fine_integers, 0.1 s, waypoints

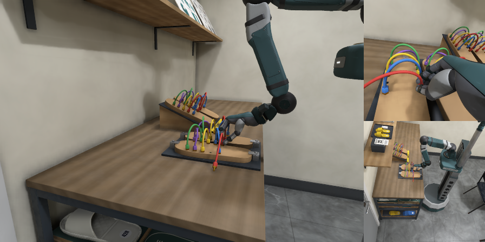R 451 102 46, 31 45 -84, 92 -36 15, 1, tips 18 41 123, 26 56 125, 7 58 125. Base. Camera 219 822 307, 48 -84 -25, -87 -50 1
45058,10196,4609,-23107,-16524,-7990,104,1780,4118,12278,2591,5641,12534,680,5803,12524,0,0,0

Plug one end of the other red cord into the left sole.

44917,10378,3535,-23163,-16468,-7837,0,1839,6323,11257,2154,4328,12023,531,4518,11909,2,0,6
